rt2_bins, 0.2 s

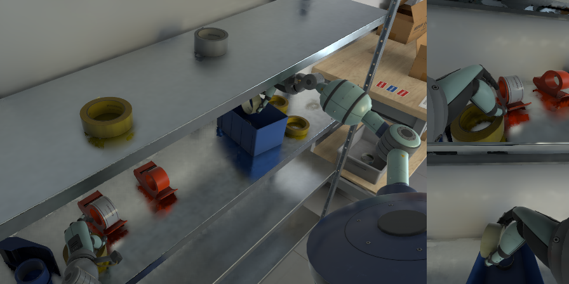R 668 -490 178, 38 52 -77, 92 -31 24, 79, tips 15 -2 125, 23 91 126, 6 92 126, -10 43 56. L 649 168 61, 40 -60 -69, -88 -2 -48, 29, tips 15 -16 125, 15 -77 126, 6 -44 74, -10 -40 66. Camera 3 425 887, 53 -57 -63, -72 -70 3

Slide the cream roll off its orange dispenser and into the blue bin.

0 128 128 103 126 134 127 84 128 128 128 128 128 128 128 128 128 128 128 128 132 118 115 127 127 131 177 128 128 128 128 128 128 128 128 128 128 128 128
